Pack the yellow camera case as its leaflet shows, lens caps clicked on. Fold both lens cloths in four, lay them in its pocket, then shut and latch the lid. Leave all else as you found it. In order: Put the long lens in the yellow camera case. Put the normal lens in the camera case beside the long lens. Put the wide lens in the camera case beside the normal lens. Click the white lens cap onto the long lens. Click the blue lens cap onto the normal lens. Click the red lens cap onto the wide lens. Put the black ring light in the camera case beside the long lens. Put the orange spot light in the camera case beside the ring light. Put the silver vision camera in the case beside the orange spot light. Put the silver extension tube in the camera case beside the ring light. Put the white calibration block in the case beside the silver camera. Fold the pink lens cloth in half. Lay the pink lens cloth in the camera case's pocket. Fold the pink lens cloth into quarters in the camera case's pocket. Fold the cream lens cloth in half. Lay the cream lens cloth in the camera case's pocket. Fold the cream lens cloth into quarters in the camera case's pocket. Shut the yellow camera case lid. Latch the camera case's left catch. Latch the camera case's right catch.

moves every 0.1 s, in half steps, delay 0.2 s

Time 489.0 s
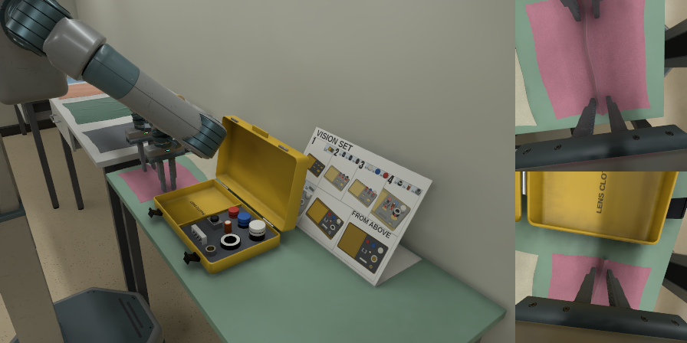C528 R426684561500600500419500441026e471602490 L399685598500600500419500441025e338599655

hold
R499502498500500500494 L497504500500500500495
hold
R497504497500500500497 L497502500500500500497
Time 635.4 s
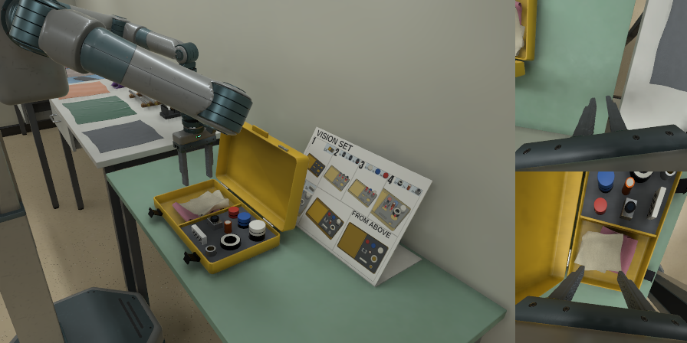C528 R457662537500600500425500434079e488573461 L438646627500600500418500558024e363564665

R465528498495476504488
R462532498495474504500
R461534496494472505487
R462536498494472505500
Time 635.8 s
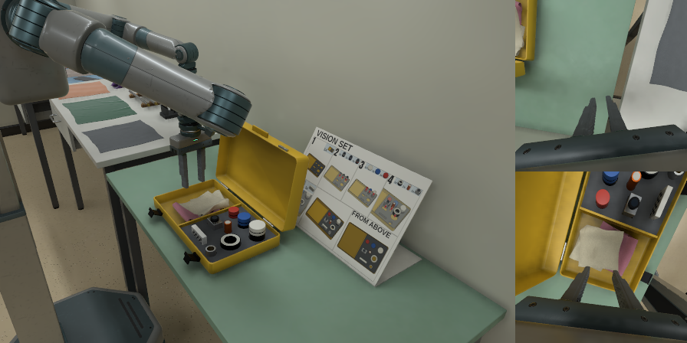C528 R452666537498600497433497426054e487576464 L438646627500600500418500558024e363564665

R463538496495472507500
R469540497497478505500
R480542498
R487540500500494500500
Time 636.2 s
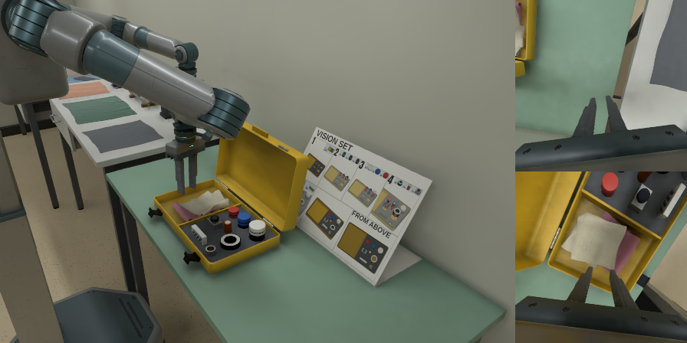C528 R447672537495600494445492417041e486580468 L438646627500600500418500558024e363564665

R493538498
R496528498
R497520500
hold
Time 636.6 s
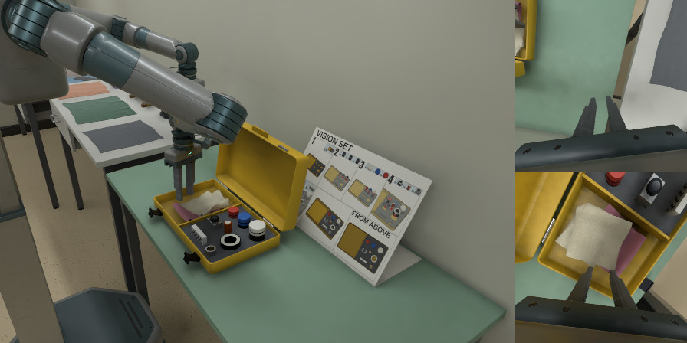C528 R445678537495600493447492416041e484583470 L438646627500600500418500558024e363564665

hold
hold
hold
hold
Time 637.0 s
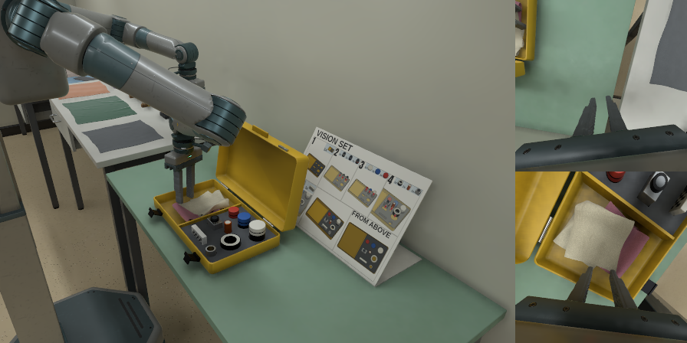C528 R445680537496600494447492416041e484584470 L438646627500600500418500558024e363564665

R499500498
R499502498
hold
R499504498
hold
R496504498
R496504498
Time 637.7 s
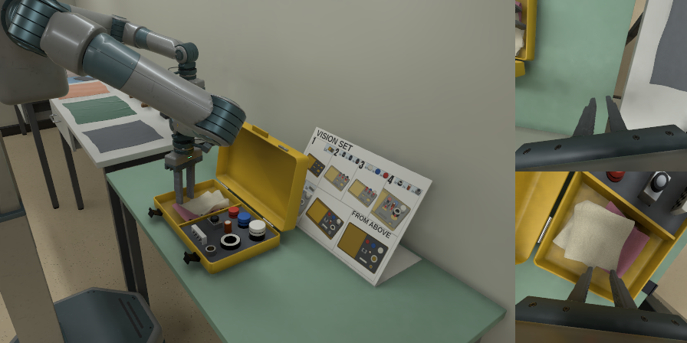C528 R446680537496600494447492416041e484584470 L438646627500600500418500558024e363564665

hold
R499504498
hold
R499504498500500500497
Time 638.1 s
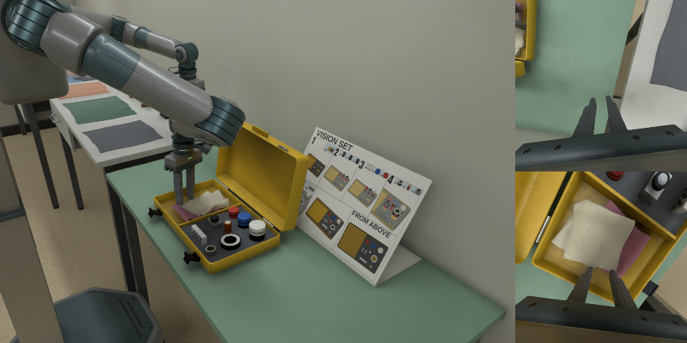C528 R445681537495600494447492416041e484585470 L438646627500600500418500558024e363564665

R497504500500500500508
hold
hold
hold
